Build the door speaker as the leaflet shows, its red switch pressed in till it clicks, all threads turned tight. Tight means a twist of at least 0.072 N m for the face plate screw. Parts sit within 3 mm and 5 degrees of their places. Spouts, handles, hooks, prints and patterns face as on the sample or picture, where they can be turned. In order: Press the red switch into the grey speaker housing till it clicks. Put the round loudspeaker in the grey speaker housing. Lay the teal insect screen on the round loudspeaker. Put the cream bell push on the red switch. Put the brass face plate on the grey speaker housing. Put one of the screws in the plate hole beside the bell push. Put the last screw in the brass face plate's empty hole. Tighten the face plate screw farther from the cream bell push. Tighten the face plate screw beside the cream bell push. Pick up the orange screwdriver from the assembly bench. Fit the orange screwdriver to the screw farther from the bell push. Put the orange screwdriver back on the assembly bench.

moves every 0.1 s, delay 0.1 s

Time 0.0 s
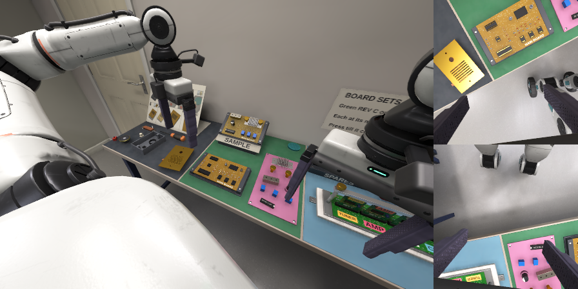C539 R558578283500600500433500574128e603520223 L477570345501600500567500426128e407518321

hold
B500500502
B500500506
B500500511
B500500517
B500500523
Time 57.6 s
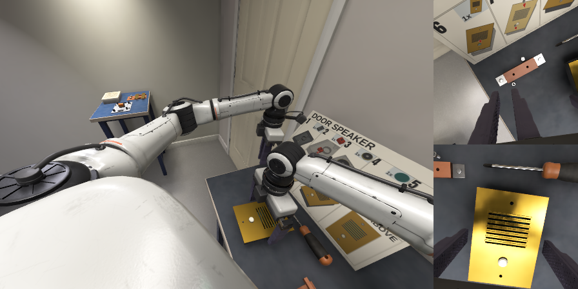C539 R542624305500600500520500402128e586548245 L554611356500600500499500400021e480554344

R511477481 L522515479500484500500
R517477470 L519515481500485500500
R521482461 L515516485500487500500
R524487457 L508514491500492499500
R524489456 L503511496500496499500
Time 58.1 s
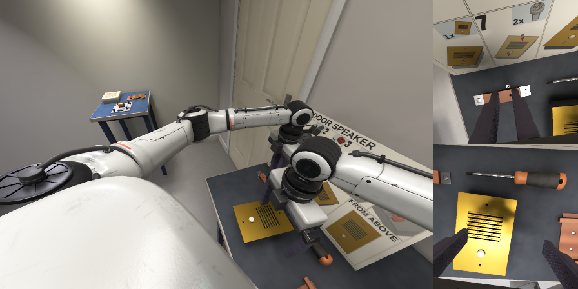C539 R548613293500600501520501402128e597541235 L565619345499600500528500404021e490558340

R523490456e528490461 L500506500
R524490456
R524490456
R523490457
R522491460
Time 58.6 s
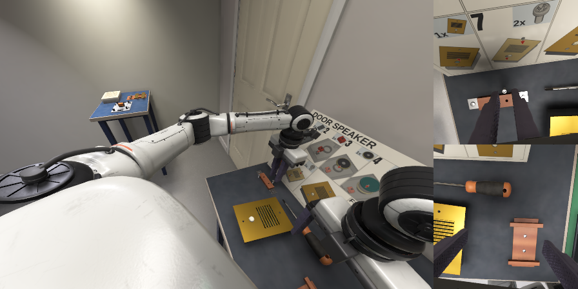C539 R561606269500600501520501402128e612536213 L566621344500600500531500405021e490559340

R519492465
R513495475
R508497485 L500500500
R504499493
hold
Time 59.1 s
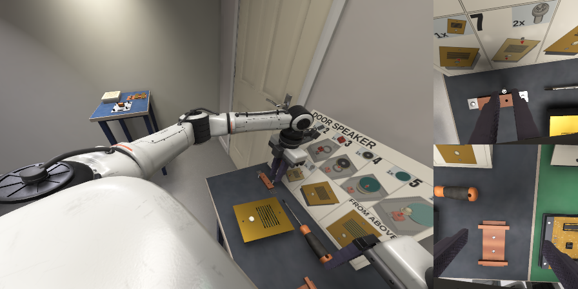C539 R570603253500600500520500402128e618535194 L566621344500600500531500405021e490559340

R500500500
hold
hold
L500504501
L501509502
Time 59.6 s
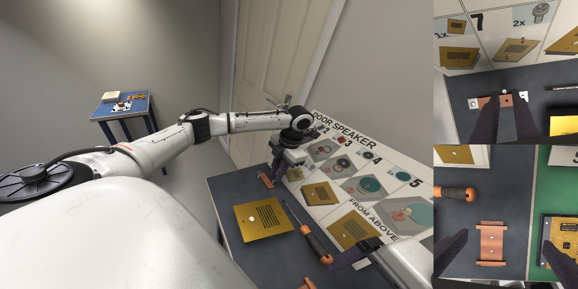C539 R570603252500600500520500402128e618535194 L566621344500600500531500405021e490559340

L501512502
L500512501
L500511500
L500509500
hold
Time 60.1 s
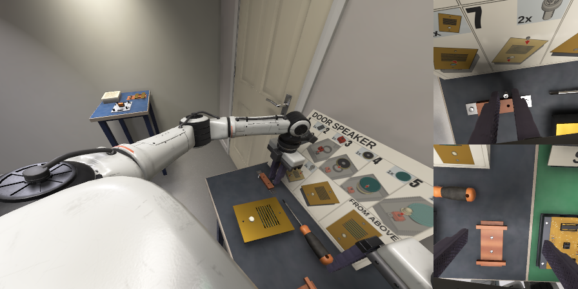C539 R570603252500600500520500402128e618535194 L566626345500600500531500405021e491562339

L500501500
hold
hold
L500500500500500500479
hold
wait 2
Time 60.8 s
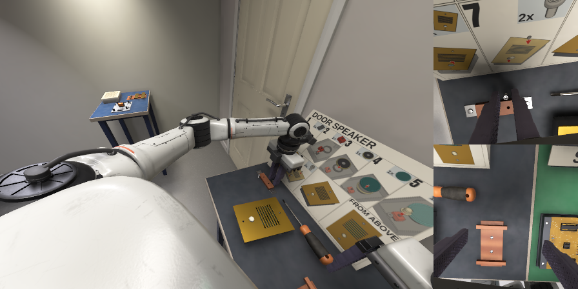C539 R570603252500600500520500402128e618535194 L566628345500600500531500405010e491562339

hold
hold
L500497500
L500491500
L497483497500498500500
L491477491500494500500
